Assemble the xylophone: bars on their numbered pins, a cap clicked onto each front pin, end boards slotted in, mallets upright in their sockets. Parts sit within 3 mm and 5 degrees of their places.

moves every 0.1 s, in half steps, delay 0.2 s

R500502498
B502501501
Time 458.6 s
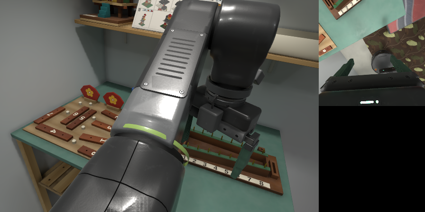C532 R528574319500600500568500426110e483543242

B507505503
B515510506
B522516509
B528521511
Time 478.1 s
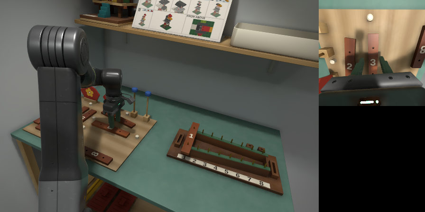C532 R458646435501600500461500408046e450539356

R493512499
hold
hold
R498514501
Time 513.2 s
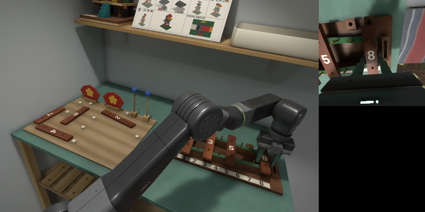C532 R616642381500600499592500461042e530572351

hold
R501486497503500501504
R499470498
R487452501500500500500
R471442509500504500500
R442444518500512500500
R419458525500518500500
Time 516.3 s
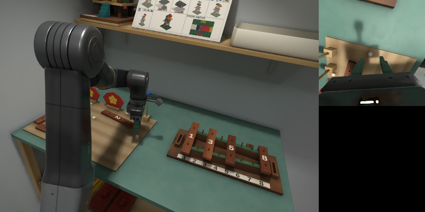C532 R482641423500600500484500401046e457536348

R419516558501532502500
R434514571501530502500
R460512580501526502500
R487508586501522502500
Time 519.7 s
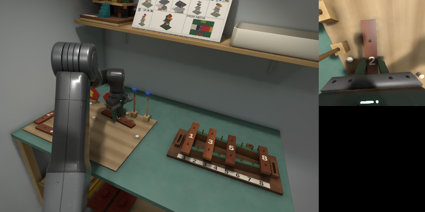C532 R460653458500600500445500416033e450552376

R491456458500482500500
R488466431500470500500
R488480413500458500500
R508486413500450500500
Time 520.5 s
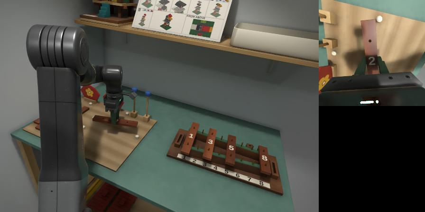C532 R466641432500600500495500400033e453537352

R603480470500440500500
R605480473499438498500
R604482476499438498500
R604482476499440498500
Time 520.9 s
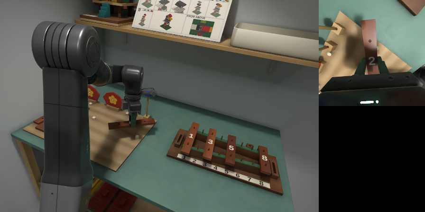C532 R488636425500600500541501409033e460535347

R604480476500440500500
R603480474500440500500
R603482474501440497500
R603480474501448497500
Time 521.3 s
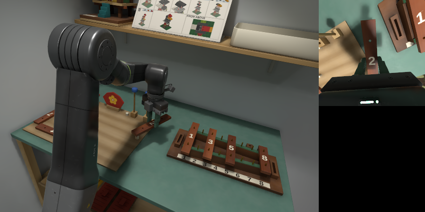C532 R510632420499600500577501436033e468536347

R605480475499460498500
R605484475500478500500
R605486473
R603494474
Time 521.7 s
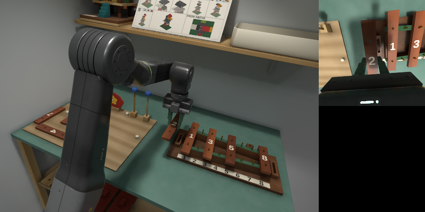C532 R533627415499600500593501462033e477539348

R597506477499500498500
R577522482
R555536485
R529536491
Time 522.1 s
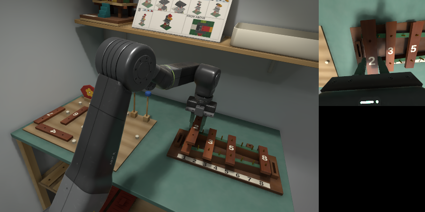C532 R554628410500600500593500462033e488543352

R511530495
R504516498
R501506497
hold
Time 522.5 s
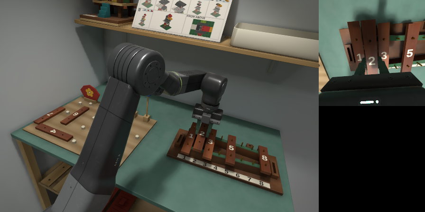C532 R558635409500600500593500462033e492546354

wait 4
R502500499
R501500502
R500504500
R501506497
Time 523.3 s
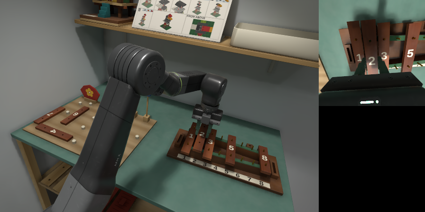C532 R558635410500600500593500462033e492546354

R501508497
R502510499
R502510499
R501510497
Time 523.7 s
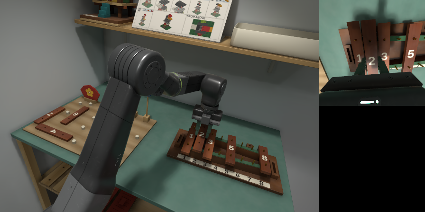C532 R558636410500600500593500462033e492546354

R501510497
R501510497
R501510497
R501510497
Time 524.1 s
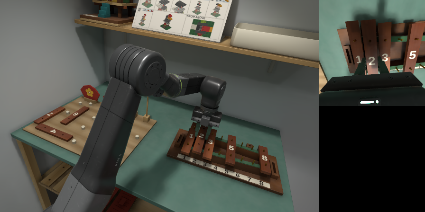C532 R558638410500600500593500462033e492546354

R501508497
hold
hold
R500502500
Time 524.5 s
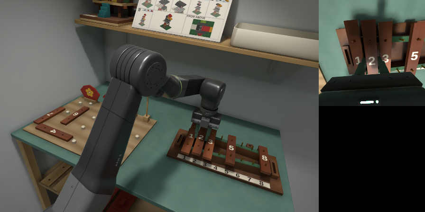C532 R558640410500600500593500462033e493547355

hold
hold
R501500497500500500510
R501500497500500500509
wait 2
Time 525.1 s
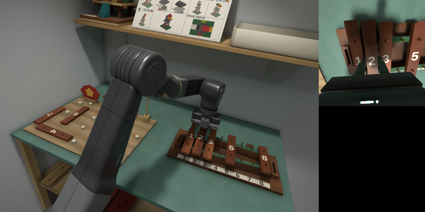C532 R558640410500600500593500462033e493547355

hold
hold
hold
hold
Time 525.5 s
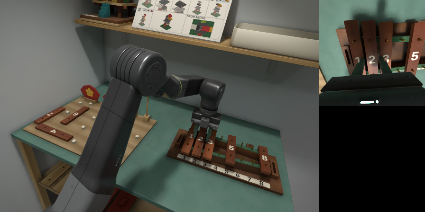C532 R558640410500600500593500462042e493547355

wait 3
R499488498500500500504
R493472499
R470468501502506499500
R442474503501512502500
R416486504501520502500
